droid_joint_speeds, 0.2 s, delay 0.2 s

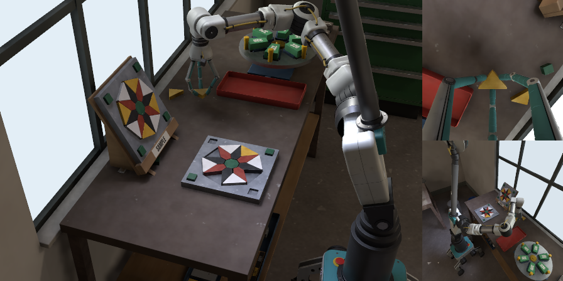R joints 144 56 -117 95 108 -92 46, 674 -388 862, 0 -1 -100, 98 -19 0, 33, tips 0 -23 199, 20 11 199, -20 11 199. Torso joints 126. Base. Camera 278 1314 1974, 16 -77 -61, -98 -20 -1

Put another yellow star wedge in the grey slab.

[-0.01, -0.18, 0.12, 0.41, 0.10, 0.13, 0.02, 0.90, 0.000, 0.000, 0.000, 0.000, 0.000, 0.000, 0.000, 0.000, 0.000, 0.005, 0.000, 0.000, 0.00]
